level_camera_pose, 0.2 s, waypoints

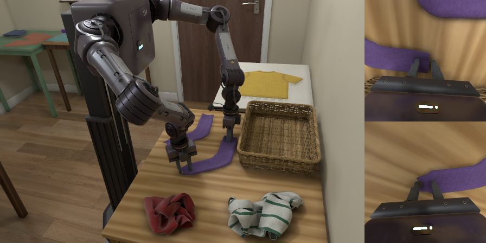R -51 806 892, 7 100 2, 96 -7 26, 31. L 156 806 1090, -2 100 -7, 31 7 95, 31. Base. Camera 820, -4 54 84, 100 8 0
R487702473507600502596493526031 L539702522498600493531507595031 B500500500

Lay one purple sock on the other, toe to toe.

R489702473508600502596491526021 L539702521498600492531508595010
